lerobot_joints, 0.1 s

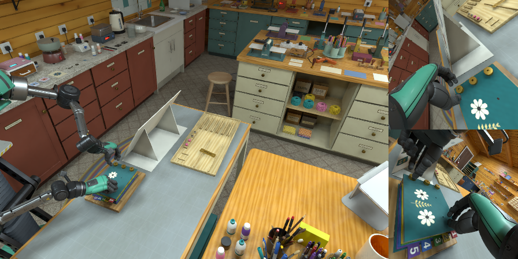R joints 28 14 -49 85 23 -31 5, 518 75 81, 32 28 -90, 66 62 43, 2, tips 15 39 124, 23 56 126, 6 56 126, -10 40 66, -21 39 60. L joints 57 41 -77 96 35 -107 129, 463 234 97, 0 1 -100, -21 -98 -1, 28, tips 15 -25 124, 24 -68 125, 6 -69 125, -10 -41 66, -21 -39 60. Torso joints 351. Base. Camera 988 -568 977, -12 78 -61, 99 17 1
{"right_j1.pos": 27.7, "right_j2.pos": 14.3, "right_j3.pos": -49.5, "right_j4.pos": 85.4, "right_j5.pos": 22.5, "right_j6.pos": -31.0, "right_j7.pos": 5.4, "right_grip.pos": 2, "right_thumb_x.pos": 15.3, "right_thumb_y.pos": 39.0, "right_thumb_z.pos": 123.9, "right_index_x.pos": 23.4, "right_index_y.pos": 55.8, "right_index_z.pos": 125.5, "right_middle_x.pos": 6.2, "right_middle_y.pos": 56.2, "right_middle_z.pos": 125.6, "right_ring_x.pos": -9.9, "right_ring_y.pos": 40.3, "right_ring_z.pos": 66.1, "right_little_x.pos": -21.2, "right_little_y.pos": 39.2, "right_little_z.pos": 59.9, "left_j1.pos": 57.0, "left_j2.pos": 40.6, "left_j3.pos": -76.7, "left_j4.pos": 96.1, "left_j5.pos": 35.0, "left_j6.pos": -107.4, "left_j7.pos": 129.3, "left_grip.pos": 29, "left_thumb_x.pos": 15.4, "left_thumb_y.pos": -25.3, "left_thumb_z.pos": 124.0, "left_index_x.pos": 24.0, "left_index_y.pos": -67.9, "left_index_z.pos": 125.4, "left_middle_x.pos": 6.5, "left_middle_y.pos": -68.8, "left_middle_z.pos": 125.4, "left_ring_x.pos": -9.7, "left_ring_y.pos": -40.5, "left_ring_z.pos": 66.1, "left_little_x.pos": -21.0, "left_little_y.pos": -38.7, "left_little_z.pos": 59.8, "t1.pos": 350.7, "forward.pos": 0.0, "left.pos": 0.0, "turn_left.pos": 0.0}

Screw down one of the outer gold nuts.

{"right_j1.pos": 27.6, "right_j2.pos": 14.2, "right_j3.pos": -49.7, "right_j4.pos": 84.5, "right_j5.pos": 22.6, "right_j6.pos": -30.7, "right_j7.pos": 5.2, "right_grip.pos": 20, "right_thumb_x.pos": 15.2, "right_thumb_y.pos": 21.9, "right_thumb_z.pos": 127.0, "right_index_x.pos": 23.4, "right_index_y.pos": 55.1, "right_index_z.pos": 125.5, "right_middle_x.pos": 6.2, "right_middle_y.pos": 55.5, "right_middle_z.pos": 125.5, "right_ring_x.pos": -10.0, "right_ring_y.pos": 40.6, "right_ring_z.pos": 65.7, "right_little_x.pos": -21.3, "right_little_y.pos": 39.3, "right_little_z.pos": 59.5, "left_j1.pos": 57.1, "left_j2.pos": 40.2, "left_j3.pos": -76.7, "left_j4.pos": 95.5, "left_j5.pos": 35.0, "left_j6.pos": -107.3, "left_j7.pos": 129.0, "left_grip.pos": 30, "left_thumb_x.pos": 15.3, "left_thumb_y.pos": -25.3, "left_thumb_z.pos": 124.1, "left_index_x.pos": 24.0, "left_index_y.pos": -68.2, "left_index_z.pos": 125.4, "left_middle_x.pos": 6.5, "left_middle_y.pos": -68.8, "left_middle_z.pos": 125.3, "left_ring_x.pos": -9.7, "left_ring_y.pos": -40.4, "left_ring_z.pos": 65.7, "left_little_x.pos": -20.8, "left_little_y.pos": -38.7, "left_little_z.pos": 59.8, "t1.pos": 350.5, "forward.pos": 0.0, "left.pos": 0.1, "turn_left.pos": 0.0}
